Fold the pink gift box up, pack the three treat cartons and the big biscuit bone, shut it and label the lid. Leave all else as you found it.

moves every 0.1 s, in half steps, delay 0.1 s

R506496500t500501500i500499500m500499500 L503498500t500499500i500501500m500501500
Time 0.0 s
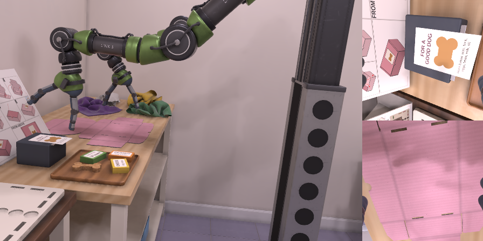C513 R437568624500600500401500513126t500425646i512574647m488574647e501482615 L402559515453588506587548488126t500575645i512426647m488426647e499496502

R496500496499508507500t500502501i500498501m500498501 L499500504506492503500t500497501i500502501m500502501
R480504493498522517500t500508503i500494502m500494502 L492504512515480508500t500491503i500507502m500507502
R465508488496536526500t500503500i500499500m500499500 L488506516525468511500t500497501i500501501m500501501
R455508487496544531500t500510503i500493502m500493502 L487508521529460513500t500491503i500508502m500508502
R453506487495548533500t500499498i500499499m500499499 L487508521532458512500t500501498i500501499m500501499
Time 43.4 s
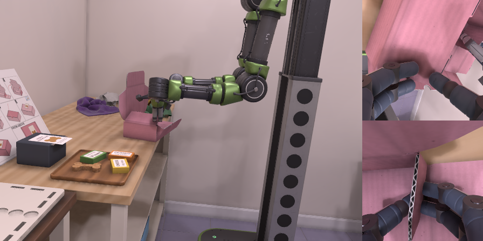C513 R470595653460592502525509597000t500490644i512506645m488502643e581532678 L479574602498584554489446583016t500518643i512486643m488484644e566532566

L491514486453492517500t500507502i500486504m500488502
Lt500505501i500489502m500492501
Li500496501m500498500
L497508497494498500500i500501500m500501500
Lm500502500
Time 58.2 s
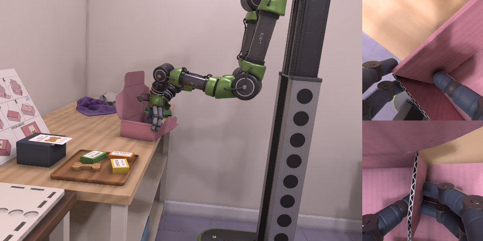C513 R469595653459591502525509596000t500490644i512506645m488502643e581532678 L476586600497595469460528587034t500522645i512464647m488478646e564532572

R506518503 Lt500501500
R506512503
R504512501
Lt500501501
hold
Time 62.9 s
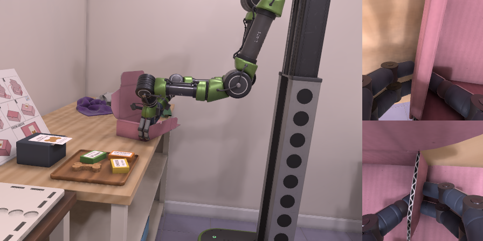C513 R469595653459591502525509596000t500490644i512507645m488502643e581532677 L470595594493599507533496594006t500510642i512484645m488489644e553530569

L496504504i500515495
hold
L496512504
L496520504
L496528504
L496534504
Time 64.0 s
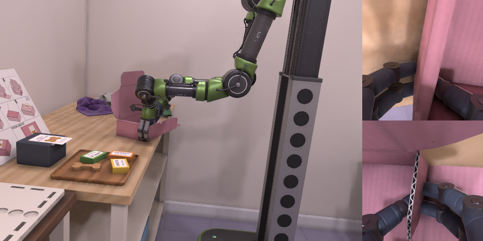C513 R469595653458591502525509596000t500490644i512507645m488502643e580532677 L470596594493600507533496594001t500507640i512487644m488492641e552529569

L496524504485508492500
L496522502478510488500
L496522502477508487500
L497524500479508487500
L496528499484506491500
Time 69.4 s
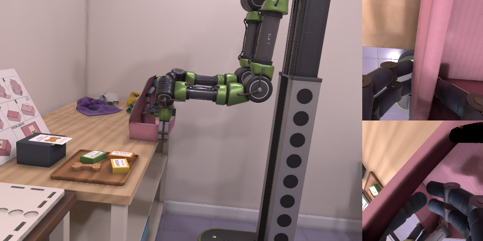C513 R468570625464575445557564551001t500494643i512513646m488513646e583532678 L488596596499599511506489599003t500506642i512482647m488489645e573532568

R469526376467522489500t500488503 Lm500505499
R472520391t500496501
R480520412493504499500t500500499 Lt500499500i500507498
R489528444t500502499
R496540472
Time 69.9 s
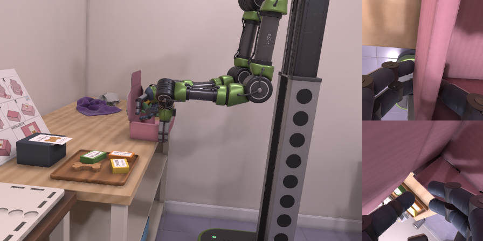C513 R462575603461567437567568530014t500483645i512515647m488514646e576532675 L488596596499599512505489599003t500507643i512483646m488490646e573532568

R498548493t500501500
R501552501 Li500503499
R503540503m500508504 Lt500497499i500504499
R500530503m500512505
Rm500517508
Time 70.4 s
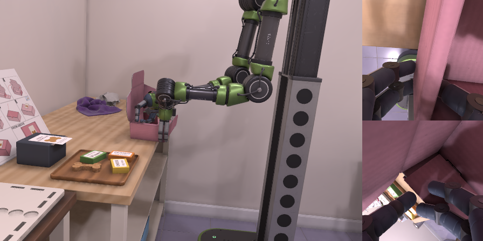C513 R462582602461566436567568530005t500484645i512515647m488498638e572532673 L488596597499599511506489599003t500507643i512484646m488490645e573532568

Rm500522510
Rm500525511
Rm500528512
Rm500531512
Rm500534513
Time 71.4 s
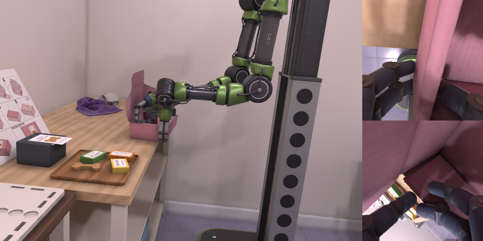C513 R462581602461566435567569529005t500485645i512515647m488499639e572532673 L488596597499599511506489599003t500507643i512484646m488490646e573532568

Rm500547512
Rm500549511
Rm500551510
Rm500552510
Rm500553509
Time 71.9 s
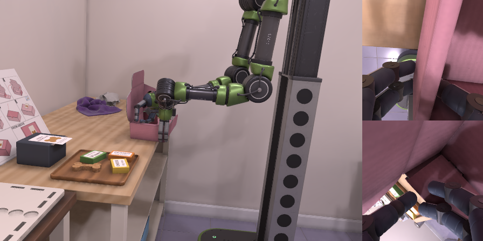C513 R461581602461565435567569529006t500485645i512515647m488502640e571532673 L488596597499599511506489599003t500507643i512484646m488490646e573532568

Rm500553509
hold
hold
R503532500506502500500
R500538497
R497544497506504500500
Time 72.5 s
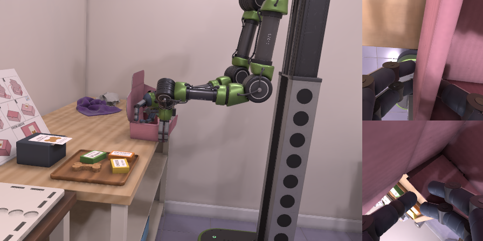C513 R461581602461565435567569529007t500485645i512515647m488503640e571532673 L488596597499599511506489599003t500507643i512484647m488490646e573532568

R494546497
R494546500 Lt500497498
Rt500499500m500511502 Lt500499500i500508497m500506498
R498502496m500475499
Rt500498501i500499500m500489501
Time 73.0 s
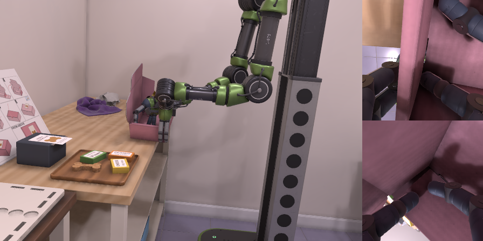C513 R460587601460567437568568529028t500487644i512515647m488549650e570531672 L488596597500599512506488599002t500506641i512483647m488489646e573533568

Rt500501500i500497499m500516497
Rt500506498i500494498m500511496
Rt500507498i500494498m500505497
Rt500505498m500497498
hold
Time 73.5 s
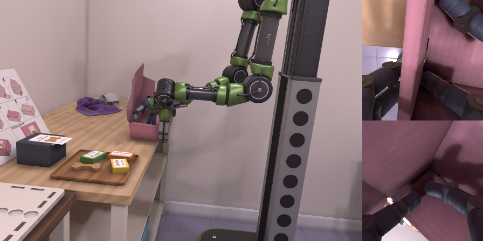C513 R460587601459567438568568529020t500491643i512510645m488546647e569531672 L489596596500599512505488599002t500506642i512484647m488489646e573532568

hold
hold
Rt500499501
hold
hold
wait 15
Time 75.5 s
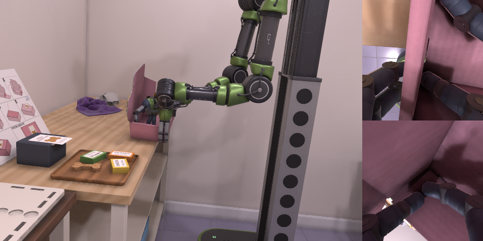C513 R460587601459567438568568529016t500493642i512508645m488544647e569531672 L489596596499599511506489599002t500506642i512484646m488489646e573532568

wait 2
R506496508t500502499i500498499m500498500
R510492519t500509495i500492496m500491499
R513486528t500515491i500487493m500485498 Li500506498
R513480528m500487499
R512468522t500506497i500492497m500494500
R509454514t500498502i500497499m500505501 Lt500496499i500503500
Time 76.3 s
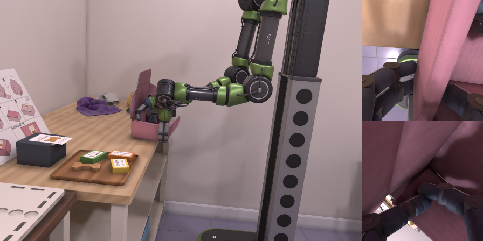C513 R462586604460567438568568529000t500502637i512504642m488532646e572532674 L489596596500599511506489599003t500508643i512486646m488490646e573532568

R506444505t500492504i500502501m500512501
R503440497t500487506i500507503m500516501
R499448483t500487505i500508503m500514500 Lt500495498
R496458469t500491504
R496474472t500505498i500497499m500497500
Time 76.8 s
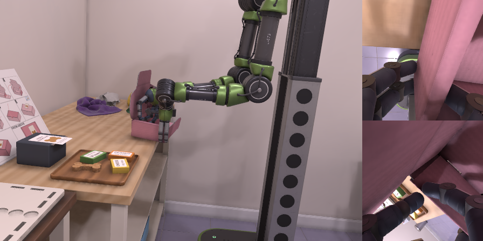C513 R463576605459567438568568529019t500491643i512509645m488545647e576532675 L489596597500599511507489599003t500508644i512486646m488490646e573532568

Rt500517492i500487494m500486499
Rt500521489i500483492m500481499
Rt500514492
Rt500506497i500492497m500492500
Rt500497501i500498499m500504500
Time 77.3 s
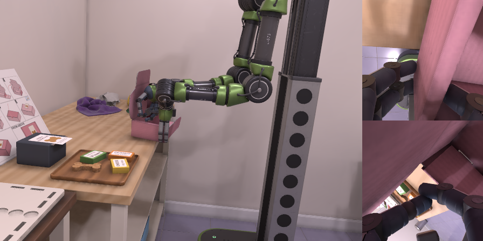C513 R462573602460567438567568529000t500502637i512504643m488532646e575532674 L489596597500599511507489599002t500507643i512485647m488490646e573532568

Rt500492504i500503501m500512501
Rt500486506i500507503m500516501
R503500500t500487505i500508503m500514500 Lt500494497i500504499
R504502501t500494502i500504501m500509500
Rt500509496i500494497m500499500
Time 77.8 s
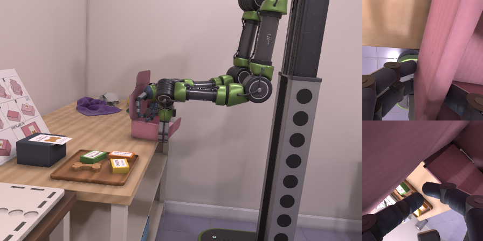C513 R462572602459567438567568529017t500490643i512510645m488538647e575532674 L489596597500599511507489599002t500507643i512485647m488490646e573532568

Rt500519490i500485493m500489499
Rt500519490i500485493m500488499
Rt500511494
Rt500501500i500496498m500501500
Rt500494503i500500501m500509501
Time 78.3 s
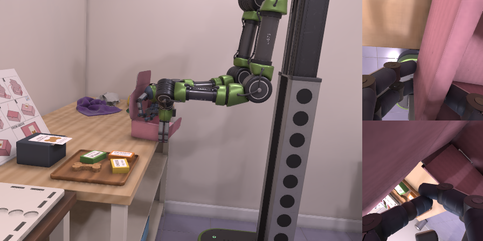C513 R462573602460567438567568529000t500502637i512504642m488530646e575532674 L489596597500599511507489599002t500507643i512485647m488490646e573532568

R503500503500502500500t500493504i500502501m500507502
R504500501500504500500t500489504i500506502m500496501
R507502501500506500500t500483505i500513503m500487500
R507502501500506500500t500483505i500514503m500485500
R510502501500508500500t500486503i500512502m500491499
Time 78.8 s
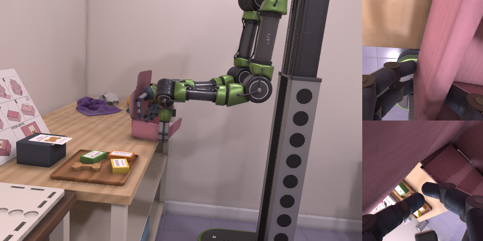C513 R462573602459567438568568528012t500491642i512510645m488530647e576532675 L489596597500599511507489599002t500507643i512485647m488490646e573532568

R509502502500508500500m500496500
R509502502t500497501i500503500
hold
Lt500497499i500502500m500503500
hold
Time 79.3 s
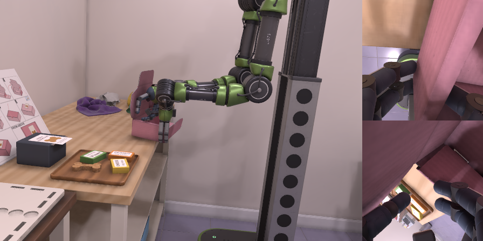C513 R463574602456567440569568525027t500477645i512521646m488521647e577532675 L489596596500599511507489599002t500507643i512485647m488490646e573532568

hold
R499512499499502501500
R497522497 Lt500495497i500503499m500504498
R496532496 Lt500494497m500505498
R498534496 Li500504499
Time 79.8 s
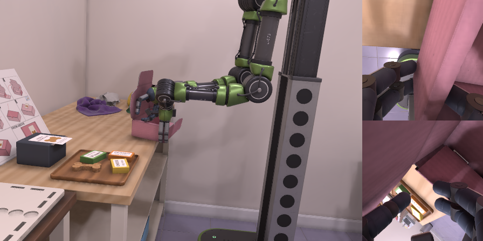C513 R463575602455567440569568524025t500478645i512519646m488521647e577532675 L489596597500599511507489599003t500507643i512485647m488490647e573532568

R500538497i500504502m500502500
R501538499i500506502m500505501 Lm500504499
R499534501503500500500i500510504m500509503
Ri500514505m500514505
Ri500505502m500521508
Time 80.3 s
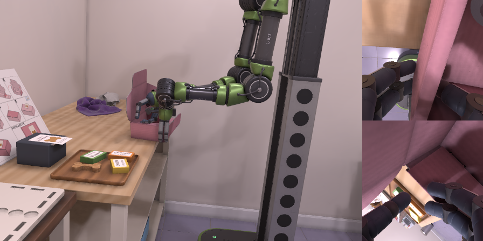C513 R463580601455566439569568524017t500478645i512518646m488506640e575532674 L489596597499599511507489599002t500506642i512485647m488490646e573532568

Ri500499500m500526509
Ri500498499m500529510
Ri500498499m500533510
Rm500536510
Rm500540510
Rm500543510
Rm500546510
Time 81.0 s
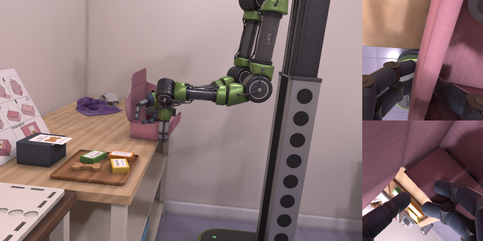C513 R463580601456566439569569524019t500478645i512521647m488506640e575532674 L489596597499599511506489599002t500506642i512485647m488490646e573532568

Rm500548509
Rm500550508
R499522504m500551507
Rm500552506
Ri500499500m500546507
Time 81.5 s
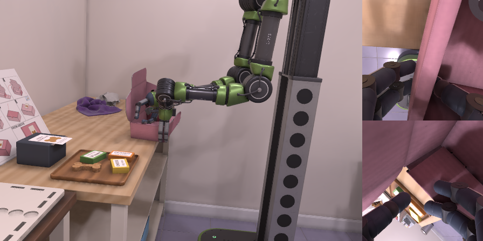C513 R463579601455565439569569523020t500478645i512521647m488508642e575532674 L489596597499599511506489599002t500506642i512485647m488490646e573532568

R500524506504500501500t500502499i500498499m500518506
R503526508507498504500t500506498i500495499m500507504
R506526511509496505500t500512496i500491497m500501502
R503520511507496507500t500519492i500485495m500499502
R503516511507496507500t500517493i500486495m500501503
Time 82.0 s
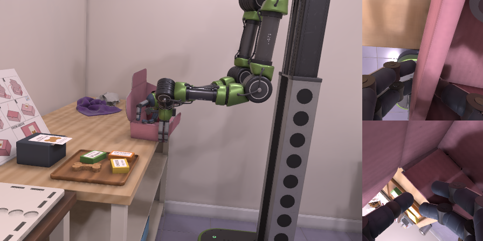C513 R464581602455566440568569525009t500483644i512517646m488501638e576532674 L489596597499599511506489599002t500506642i512485647m488490646e573532568

R505512510507496507500t500515493i500487495m500500502
R508516510507496507500t500510496i500495499m500503504
R509520508506496505500t500506498i500502502m500506505
R509526505t500502500i500507504m500509506
R507532504t500499502i500509504m500513507
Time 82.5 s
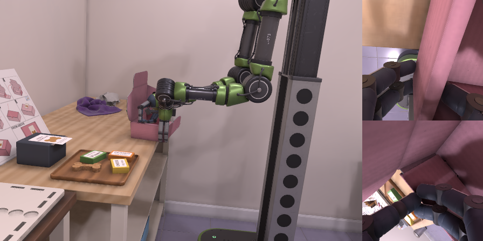C513 R464582603454566440563571530000t500490641i512503641m488496638e576532675 L489596597500599511507489599002t500507643i512485647m488490646e573532568

R506532503t500497502i500509503m500515508
hold
hold
R501526501i500501500
hold
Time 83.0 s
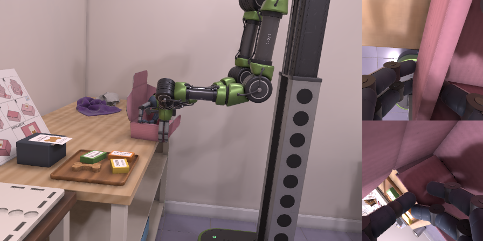C513 R465583604453565440562573530003t500484644i512513645m488493637e576532675 L489596597499599511506489599002t500507643i512485647m488490646e573532568

hold
R500526503
R500532503
R502538504
R503544503
R503548503
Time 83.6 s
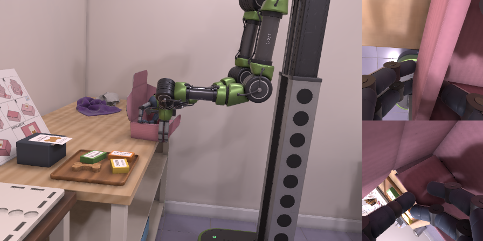C513 R465583604453564439561573530004t500482644i512513645m488493636e576532675 L489596597499599511506489599002t500507643i512485647m488490646e573532568

hold
R499542504
R496538504
hold
hold
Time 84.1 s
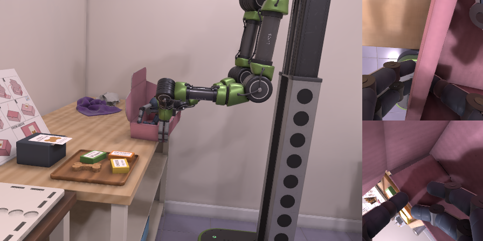C513 R466585603453563439560574530012t500474646i512513645m488493636e576532675 L488596596499599511506489599002t500506642i512484648m488490647e573532568

Li500506498
hold
R496532504
R496520507
R496508507
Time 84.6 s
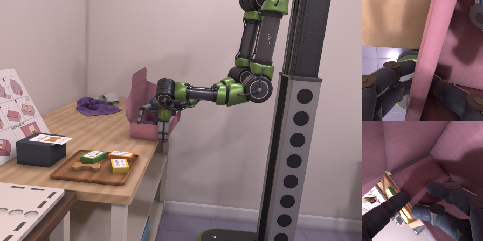C513 R466585603453563439560574530012t500474646i512513645m488494637e576532675 L488596596499599511506489599002t500506642i512484647m488489647e572532568

R498494509
R503478508
R513458512
R529440518
R547436537498504496500t500502500i500501501m500504501
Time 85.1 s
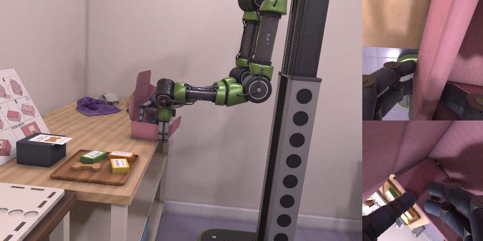C513 R466581606454566441563571531010t500484644i512513645m488510645e579532676 L489596597500599511506489599002t500507643i512485647m488490647e573533568

R564444557497506495500t500496501i500505501m500507501
R576456577495508493500t500494501i500506501m500509501 Lt500495498i500503499m500504499
R580466585498506493500t500493501i500507501m500509501 Lt500498499i500502499m500503499
R578474589510494498500t500494500m500507500
R571482588526478504500t500494500i500506500m500506500
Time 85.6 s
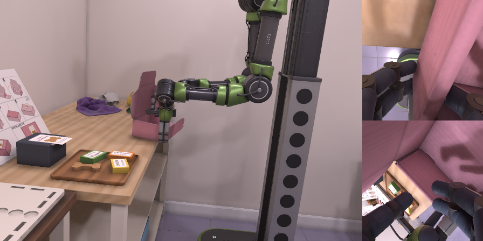C513 R479571618455567442566569528023t500479645i512520646m488519647e595532682 L489596597500599511507489599003t500507643i512485647m488489647e573532568

R563490586547460510500 Lt500497499
R557498583563444516500t500496500i500505500m500505500
R551502581576436520500
R548506581580430521500t500496500i500504500m500505500
R547506580582428523500m500503500
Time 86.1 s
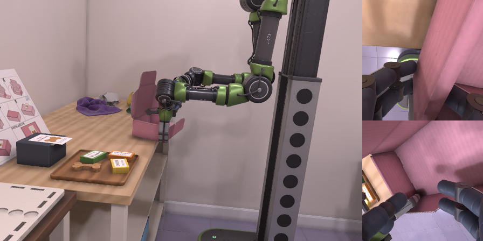C513 R491570635463582456546557568036t500473645i512526647m488526647e605530680 L489596597500599511507489599003t500507643i512485647m488490647e573532568

R545506578580426521500t500495500i500505500m500504500
R547506577580426521500
R545506575580428521500t500496500i500505500m500504500
R546506574580428521500i500503500
R545504570578430521500t500497500i500503500m500504500
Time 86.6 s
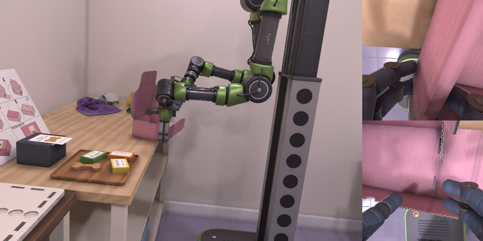C513 R500572651463592487498513599047t500467645i512532647m488531647e606530678 L489596597500599511507489599003t500507643i512485647m488490647e573532568

R540504563569438519500i500502500
R531502549555450514500m500502500
R520502532534468509500
hold
hold
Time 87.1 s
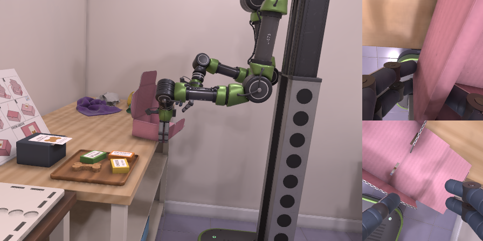C513 R506572662454588509464473589052t500465645i512534646m488534647e611528680 L489596597500599511507489599003t500507643i512485647m488490647e573532568

R503500500503498500500
hold
hold
L503498500500496494500
L504498501499492489500
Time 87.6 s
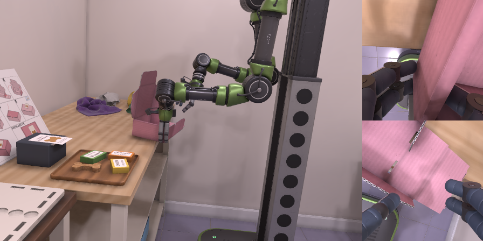C513 R507572662454588510463471588052t500465645i512534646m488534647e611528680 L489596597500599511507489599003t500507643i512485647m488490647e573532568

L506496503498486485500
L509496502499484483500
L510496504499482486500
L511496502501480487500
L511498502501478490500
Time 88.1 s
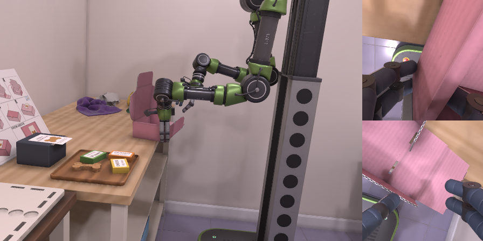C513 R506572662454588510463471588052t500465645i512534646m488534647e611528680 L490596597508599511496489599003t500507643i512486646m488489647e571532568

L511498502501478493500
L509498502500482497500
hold
L503498500500496500500
hold
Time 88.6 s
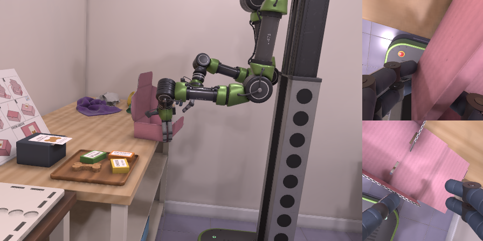C513 R506572662454588510463471588052t500465645i512534646m488534647e611528680 L492596597511599512484490598002t500507643i512486646m488490647e574532568

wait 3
L503498500
L504496498
hold
L504498498
hold
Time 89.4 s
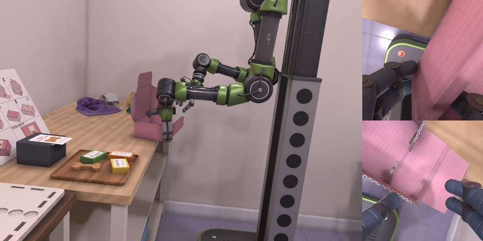C513 R506572662454588510463471588052t500465645i512534646m488534647e611528680 L492595597511599512484490598002t500507643i512486646m488490647e574532568

hold
R508506473507490507500t500498500i500502500m500502500
R513514447516482512500
R511536437519478515500i500502500
R503552446518480513500
R487556470510484509500
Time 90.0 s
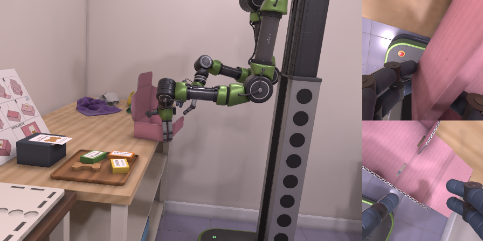C513 R507574656449585512458464583055t500463645i512535646m488536647e612527685 L492595597511599512484490598002t500507643i512486646m488490647e574532568

R472546489506488505500
R460528502500488503500
R452514508500484500500
R449502508500480500500
R452498508500478500500
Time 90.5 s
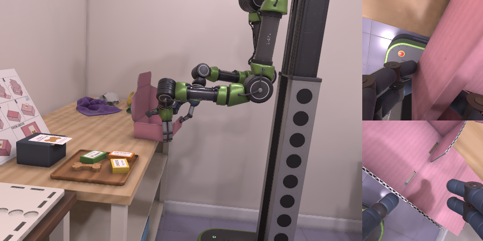C513 R502583653445583510452458577055t500463645i512536646m488536647e607529685 L492595597511599512484490598002t500507643i512485647m488490647e574532568

R468496506t500499501
R483496504500490500500 Lt500496498
Lt500495498i500504500m500503499
R500498500 Lt500494497i500505499m500504498
hold
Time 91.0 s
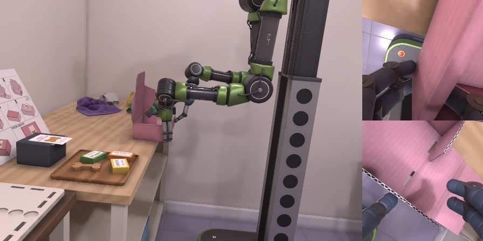C513 R495583654444583505444458572057t500462646i512536646m488536647e601530682 L492595597511599512484490598003t500507643i512484647m488490647e574532568

Rt500501500
Lt500496498i500504499m500503499
Lt500499500i500501500m500501500
Lt500501500i500499500m500499500
Rt500501499 Lt500502500i500498500m500498500
Lt500503500i500496500m500496500
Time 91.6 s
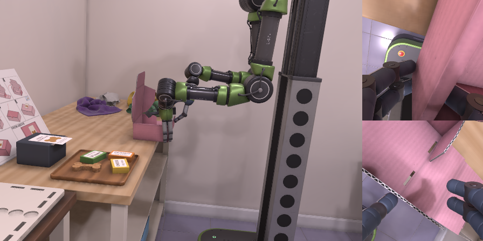C513 R495583654444583505444458572057t500462646i512536646m488536647e601531681 L492595597511599512484490598004t500508643i512484647m488489647e574532568

Lt500505500i500495500m500495500
Lt500515502i500492500m500487500
Lt500517502i500495500m500486500
Lt500514502
Lt500505501i500500499m500497500
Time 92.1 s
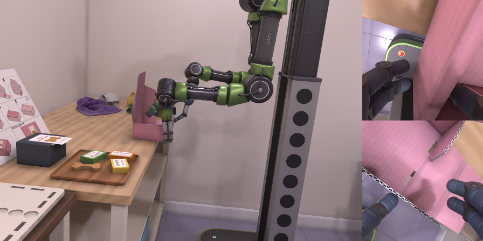C513 R495583654444583505444458572056t500463645i512536646m488536647e601531681 L492595597511599512484490598029t500523645i512476647m488477647e574532568

Lm500501500
Lt500498500
Lm500502500
Lt500499500
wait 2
L503496500500502503500t500501500i500499500m500499500
L501484499495508517500
L500468497492516536500t500502500i500498500m500498500
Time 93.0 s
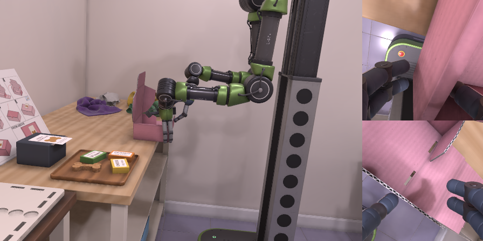C513 R495583654444583505444458572056t500463645i512536646m488536647e601531681 L492595597510599512484489598031t500525645i512477646m488477647e574532568

L498454496489522552500
L497440495486526557500
L491420498487524550500t500501500i500499500m500499500
L483402504488520537500t500499500i500501500m500501500
R500500500 L472406526496514526500t500499500i500501500m500501500
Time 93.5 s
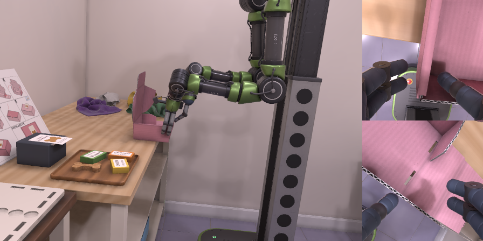C513 R496582654444583505444458572056t500463645i512536646m488536647e601531681 L490584596480598505502495600034t500526645i512475646m488475647e586532566

R500500503 L463424553505512521500t500499500i500500501m500501500
R509498514500498500500 L456454582515512516500t500496499i500503499m500503499
R519496530500496497500t500499500i500501500m500501500 L453480597522512517500t500497500i500503500m500503500
R524498554500494494500 L452508589523510513500t500495499i500504499m500504499
R519502571501494490500t500498500i500502500m500502500 L457532569522508509500t500489497i500509498m500508498
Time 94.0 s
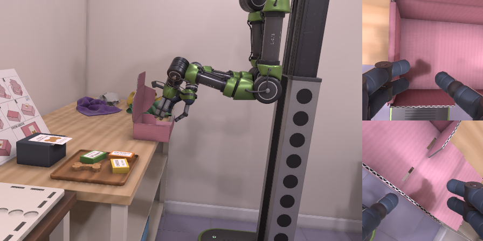C513 R497582657445583504443459571056t500463645i512536646m488536647e602530681 L482573609467594513511490599028t500523645i512478646m488478646e582532566

R512514573502496486500 L462552539517504502500t500497500i500504500m500504500
R505522563502496483500 L467564516513502498500t500496499i500504499m500504499
R501522541 L470570500510500498500t500501502i500500501m500499501
L473572494508500497500t500499501i500503501m500502501
L480572493t500498501
